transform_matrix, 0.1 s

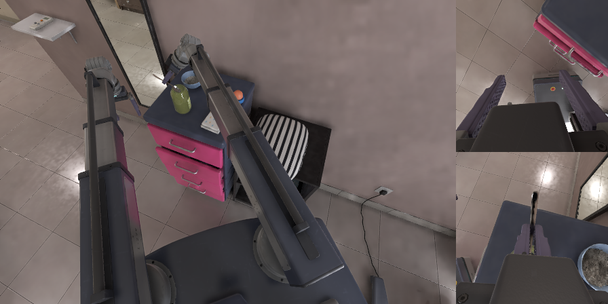R 842 20 169, 31 54 -78, 87 -50 0, 6. L 734 210 117, 0 0 -100, 0 -100 0, 80. Camera 27 -20 802, 50 -16 -85, -30 -95 0
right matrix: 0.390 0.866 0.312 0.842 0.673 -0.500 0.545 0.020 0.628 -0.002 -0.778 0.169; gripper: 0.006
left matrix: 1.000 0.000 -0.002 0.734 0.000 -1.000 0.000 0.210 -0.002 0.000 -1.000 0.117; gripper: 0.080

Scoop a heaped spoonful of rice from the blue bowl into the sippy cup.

right matrix: 0.390 0.866 0.312 0.841 0.673 -0.500 0.545 0.019 0.628 -0.002 -0.778 0.167; gripper: 0.000
left matrix: 1.000 0.000 -0.001 0.733 0.000 -1.000 0.000 0.210 -0.001 0.000 -1.000 0.114
